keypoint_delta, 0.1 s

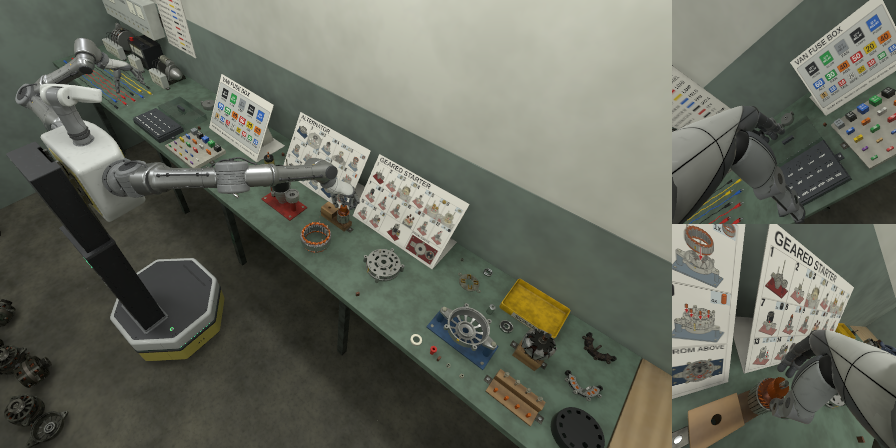R 50 1127 1083, 0 100 0, 100 0 -4, 41, tips 14 22 134, 25 80 136, 7 80 135, -11 43 71. L -972 949 1683, 0 100 0, -66 0 -75, 104, tips 9 10 133, 25 -112 135, 6 -113 135, -11 -113 131. Base. Camera 1254, 1 76 66, 100 -2 0

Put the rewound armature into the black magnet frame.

R501506499500500501500500501t500500500i500500499m500500500r500500500 L500500500500500500500500500 B500500500
